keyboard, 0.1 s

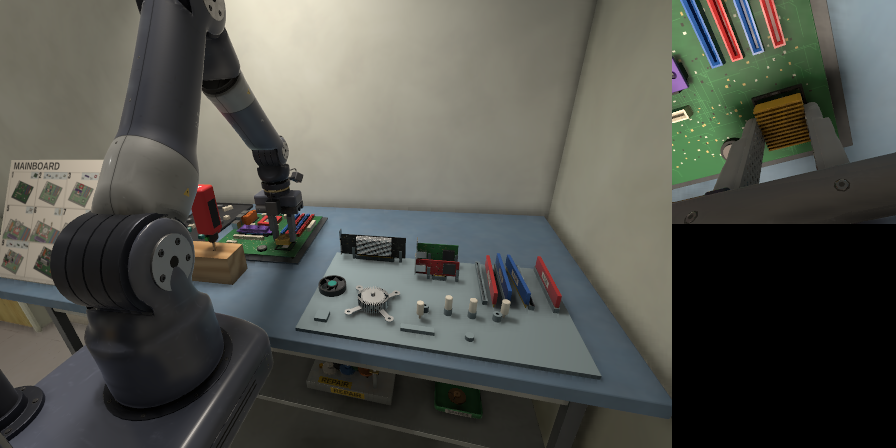R -163 374 754, 1 100 0, 97 -1 -25, 36. Base. Camera 424, -3 42 91, 100 7 0

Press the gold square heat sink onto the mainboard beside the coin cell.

> x36
